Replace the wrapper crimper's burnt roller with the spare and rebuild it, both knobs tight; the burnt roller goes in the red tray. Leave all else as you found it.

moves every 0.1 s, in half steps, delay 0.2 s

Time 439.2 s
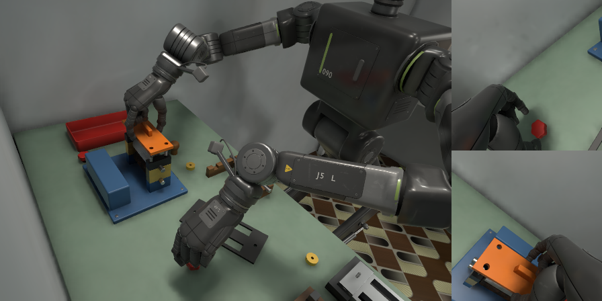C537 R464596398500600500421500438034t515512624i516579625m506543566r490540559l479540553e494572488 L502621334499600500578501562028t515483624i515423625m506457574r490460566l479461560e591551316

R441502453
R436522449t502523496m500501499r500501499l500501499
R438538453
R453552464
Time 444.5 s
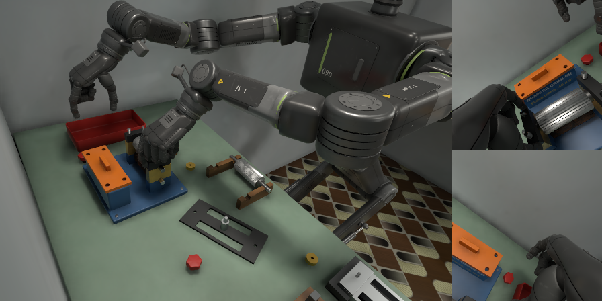C537 R432592407500600500421500438048t515503624i515589626m506544574r490540566l478539560e491563487 L474607386495600506578500562035t515488624i515419625m506456572r490460564l479461558e555548345

L502454499t501482498m500500497l500500498
R507496500 L503442498m500500497r500500497l500500498
R518496502497500499500 L504432499
R534496503 L506432505500502500500m500500497r499499497l500499498e501462497
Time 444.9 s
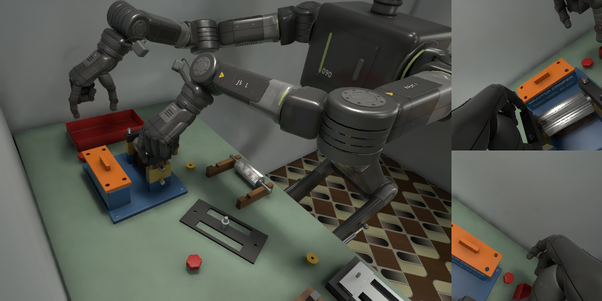C537 R432592407500600500421500438048t515503624i515589626m506544574r490540566l478539560e491563487 L474602386495600506578500562034t515487624i514420625m506456568r491460561l479460555e555546345

R553498507496500498500 L528442534500510500500e502464496
R570500510495500496500 L554458565500520500500e502474499
R580510510494500495500 L571484585500526500500m500499498r500499498l500499499e502490499
R577522510495500493500 L573508588500526500500
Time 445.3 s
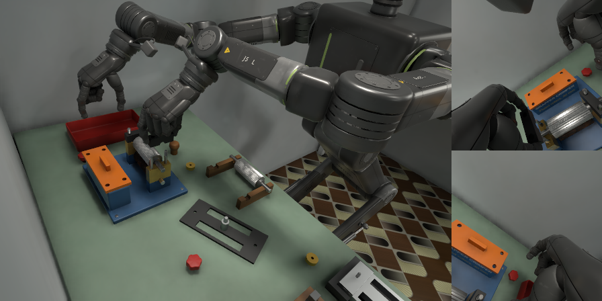C537 R438592408501600498421499438048t515503624i515589626m506544574r490540566l478539560e492565491 L476590388495600506580500560034t515487624i514420625m506456565r490459558l479459552e556539344

R561544507497500495500 L568534584499524498500
R541556503498500497500 L564554579501524497500
R523558501 L554574567502520499500e490540517
R508548502499500498500 L546588556500518500500e491548518
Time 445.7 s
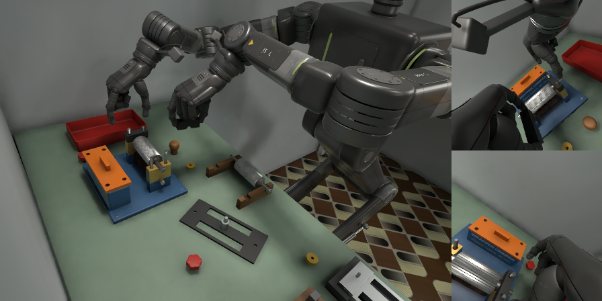C537 R452597410504600494421499438048t515503624i515589626m506544574r490540566l478539560e494571500 L490591406496600507589501545035t515487624i514420625m506455563r490458556l478458551e555539345

R503528501 L536600541500514500500e494556519
R502510499 L528606530502510499500e497564517
L516598516e502560513
L507584507501502502500e504550512
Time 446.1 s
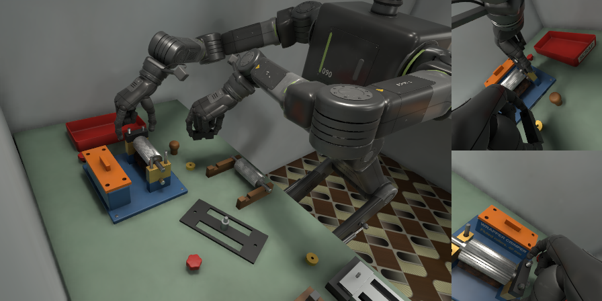C537 R455607410505600493421500438048t515503624i515589626m506544574r490540566l478539560e497576502 L499608418497600507594500533035t515487624i514420625m506455563r490458556l478458551e553549349

L503558501
L504538499
L502518499500500500500
L502508499
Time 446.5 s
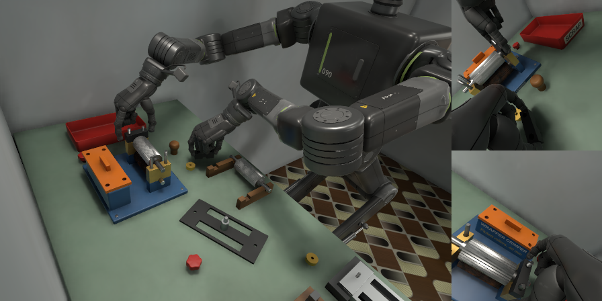C537 R455607410505600493421500438048t515503624i515589626m506544574r490540566l478539560e497576502 L501626420497600508595500531035t515487624i514420625m506455563r490458556l478458551e553559352

hold
hold
hold
Re504512495
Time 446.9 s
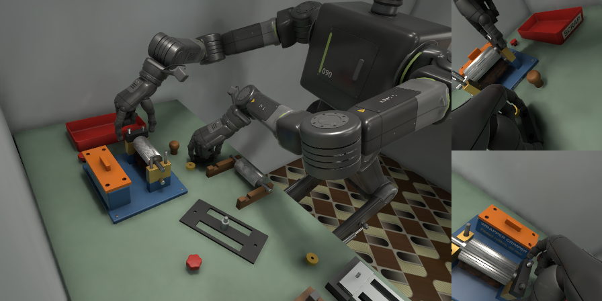C537 R455607410505600493421500438048t515503624i515589626m506544574r490540566l478539560e497576502 L501629420497600508595500531035t515487624i514420625m506455563r490458556l478458551e553561352

Re515534483
Re525552473
Re529556465
Re532556461 Lt500482497r500499500
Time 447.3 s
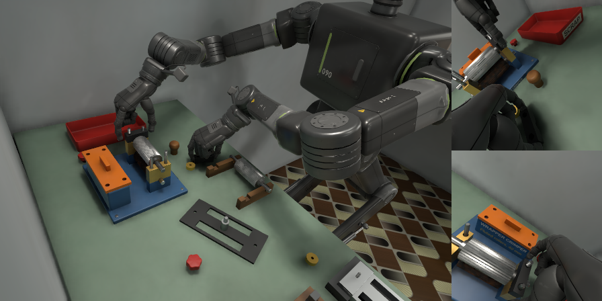C537 R455607410505600493421500438048t515503624i515589626m506544574r490540566l478539560e498579500 L501629420497600508595500531035t515487624i514420625m506455563r490458556l478458551e553561352

Re533554456
Re536550451
Re539546447
Re541542443
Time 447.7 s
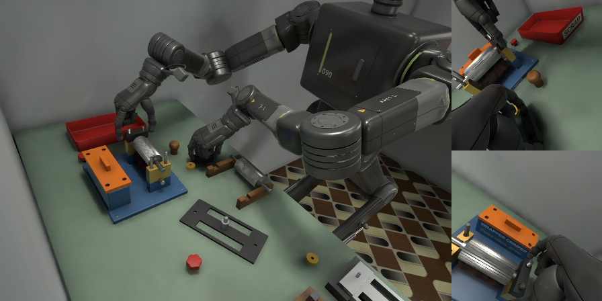C537 R455607410505600493421500438048t515503624i515589626m506544574r490540566l478539560e504590493 L501629420497600508595500531034t515487624i514420625m506455563r490458556l478458551e553561352

Re538536442
Re527522457
L503498501
hold
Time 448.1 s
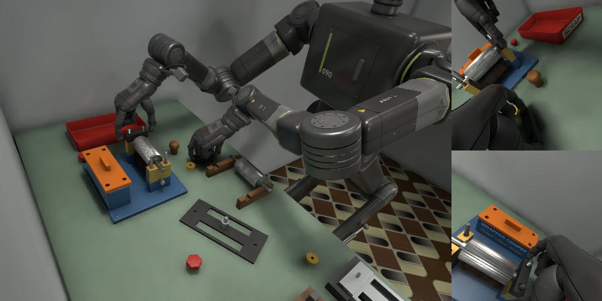C537 R455607410505600493421500438048t515503624i515589626m506544574r490540566l478539560e512599482 L501629420497600508595500531034t514487624i514420625m506455563r490457556l478458551e553561352

hold
R503498501t500505500i499495500 Lt500491499i501509499
Rt500511500i499489500 Lt501500500i500501500
Rt500511500i500489500 Lt500501500i500499500
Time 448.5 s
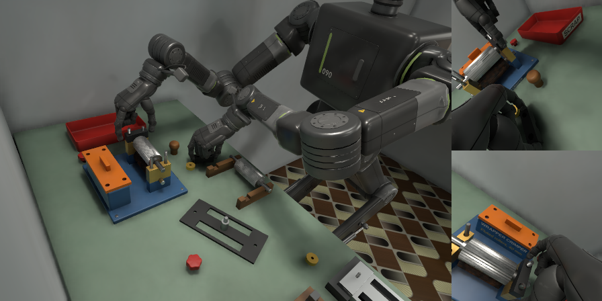C537 R455607410505600493421500438048t515503624i515589626m506544574r490540566l478539560e514600479 L501629420497600508595500531034t514487624i514420625m506455563r490457556l478458551e553561352

Rt500511500i500489500 L502498499t500501500i500498500
R502498499t501501500i501497500 Lt500502500i500498500
Rt501507499i501491499m500500498r500501498l501501498 Lt500502500i500497500
Rt501514499i502485498m500500497r500500497 Lt500508500i500493500m500501504r500501502l500501501
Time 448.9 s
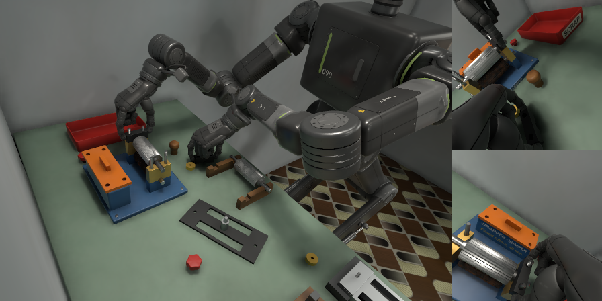C537 R455607410505600493421500438036t515512625i514581626m506544574r490540566l478539560e514600480 L501629420497600508595500531038t514489624i514417625m506455563r490457556l478458551e553561352

Rt501517498i502484497m500500497l501501497 Lt500506500m500500506r500502506l501503503
Rt501519498i502482497m500500497r500500497 Lm500500506l501502505
Rt501520497m500500497r500500497l501500498 Lt501501500i501499500m500500506r500501503l500501503
Rm500500497l500500498 Lm500501505r500500502l500500502
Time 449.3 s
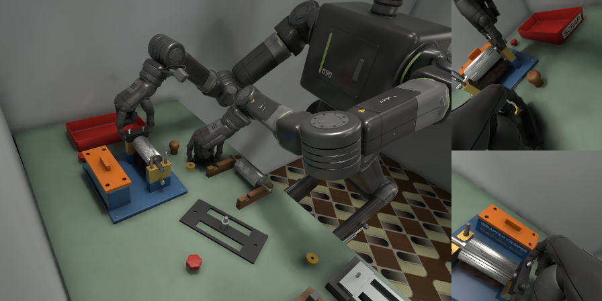C537 R455608410505600493421500438035t515511624i515579625m506544571r490540563l479540557e514600479 L501629420497600508595500531047t514496624i514411625m506456568r490459560l479460553e553561352

Rm500500497r500500497l500500498 Lr500500502l500500502
Lm500500502
Rt501518498m500500497r500501497l500501498 Lr500500502
Lr500500502l500500502
Rm500500497r500501498l500501498 Lr500500502
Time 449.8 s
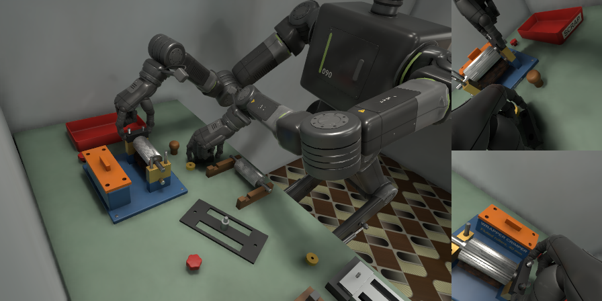C537 R455608410505600493421500438035t515512624i515579625m506544567r490540560l479540555e514600479 L501629420497600508595500531048t515496624i515411625m506457574r490459563l478461557e553561352

R503492501
R503480501
R503462501t501519497m500501499r500501499l500501498
R503446498 L503496501
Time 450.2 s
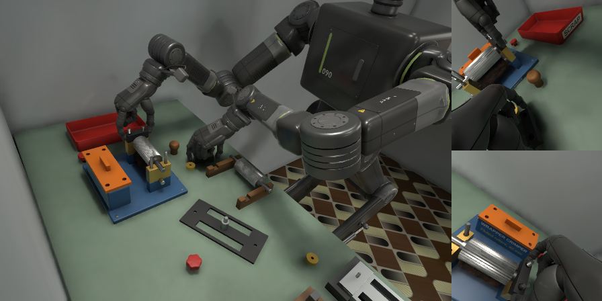C537 R455607410505600493421500438035t515512624i515579625m506544564r490541557l478541552e514600479 L501629420497600508595500531048t515496624i515411625m506456574r490460566l478461559e553561352

R503434498 L503494501
R504430499r500501499
R508436519 L502490499
R516448552 L502482499
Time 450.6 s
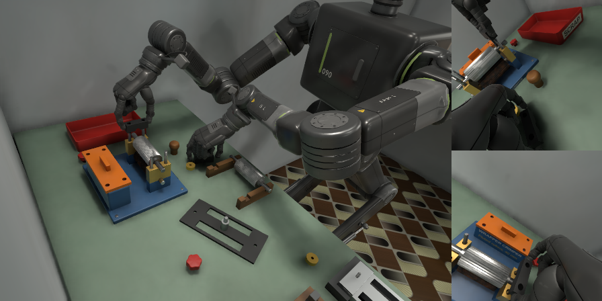C537 R455598410505600493421500438035t515512624i515579625m506545563r490542556l478542551e510596477 L501629420497600508595500531048t515496624i515411625m506456574r490459566l478461559e553561352

R525468582 L502466499
R531488595 L502446496e497468492
R532508599 L498426487498498501500e498452487
R530524596503500501500 L495412475497494499500e501444480
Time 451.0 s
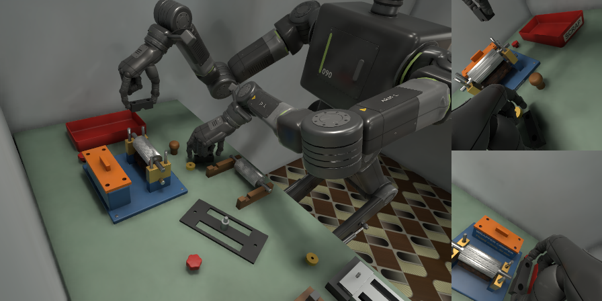C537 R457588419505600493421499438035t515512624i515579625m506545563r490543556l478542550e508594481 L501625420497600508595500531048t515496624i515411625m506456574r490459566l478461559e553559352

R528540590 L487408460499492498500e506444477
R527554581 L480414446498488497500
R523566569 L467428438495484496500
R519578560t502519498i501482497e570540556 L452444434493480497500
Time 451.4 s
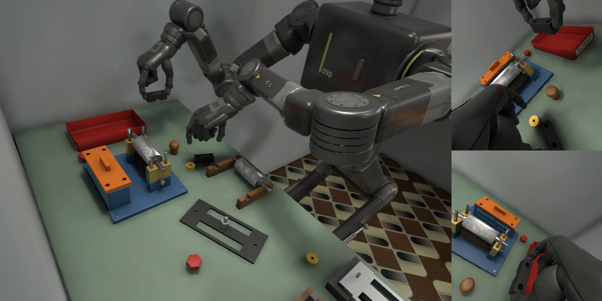C537 R463592439504600494421499439035t515512624i515579625m506545563r490543556l478542550e515601497 L500609416497600506594500534048t515496624i515410625m506456574r490459566l478461559e554549348

R516588547 L435460438492478496500
R513594533 L420478451492478496500e482482530
R508592522 L409496466492478496500e469492553
R505582511 L404512481492480498500e461504570
